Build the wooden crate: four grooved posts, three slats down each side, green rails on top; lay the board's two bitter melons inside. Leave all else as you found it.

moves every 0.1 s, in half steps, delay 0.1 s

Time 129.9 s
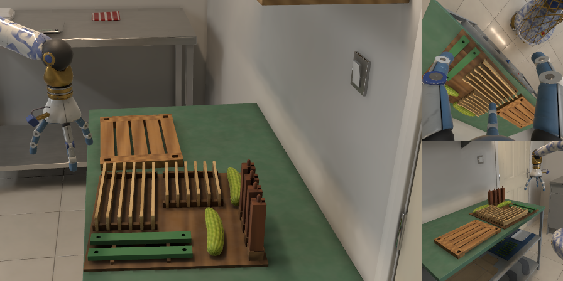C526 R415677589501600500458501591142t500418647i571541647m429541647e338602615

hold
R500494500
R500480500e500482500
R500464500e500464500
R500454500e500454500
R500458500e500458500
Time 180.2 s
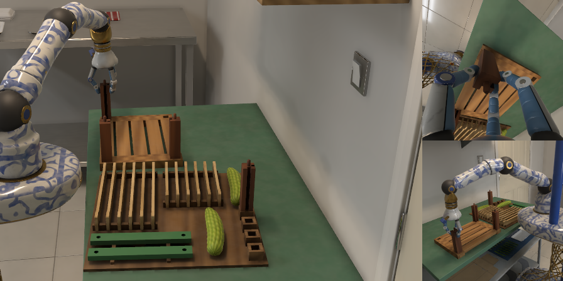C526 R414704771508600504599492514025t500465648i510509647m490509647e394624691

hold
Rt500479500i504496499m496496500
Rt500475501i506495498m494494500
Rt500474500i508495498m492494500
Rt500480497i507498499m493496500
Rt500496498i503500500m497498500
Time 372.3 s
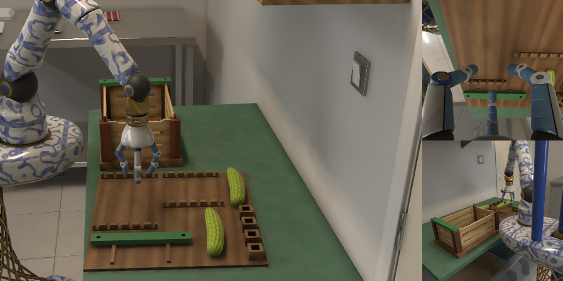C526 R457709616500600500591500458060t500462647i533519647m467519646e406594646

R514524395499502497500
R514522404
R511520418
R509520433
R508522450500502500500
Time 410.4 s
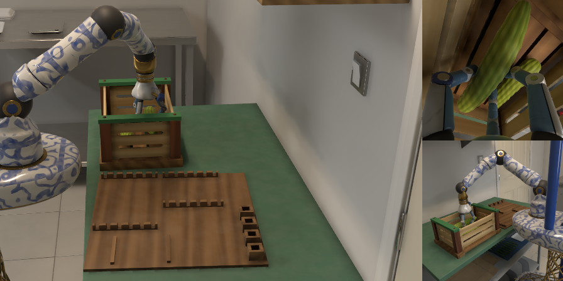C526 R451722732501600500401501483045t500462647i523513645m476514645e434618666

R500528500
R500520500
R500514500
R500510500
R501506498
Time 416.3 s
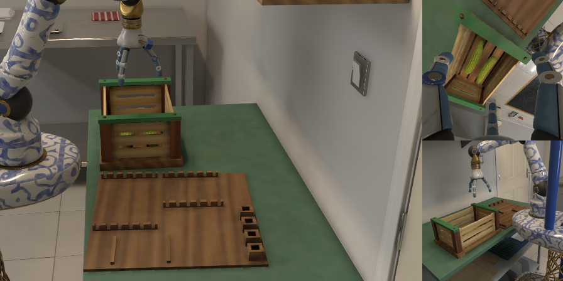C526 R444666706500600500402500482142t500418646i571541647m429541647e402586639

hold
hold
hold
hold
hold
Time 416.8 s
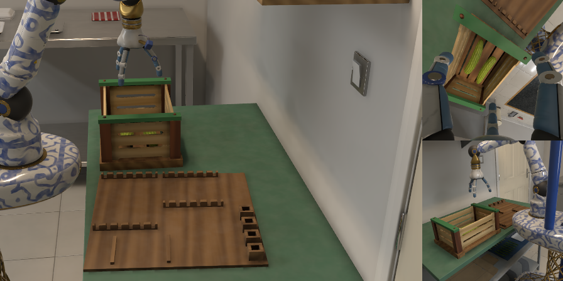C526 R444666706500600500402500482142t500418646i571541647m429541647e402586639

done
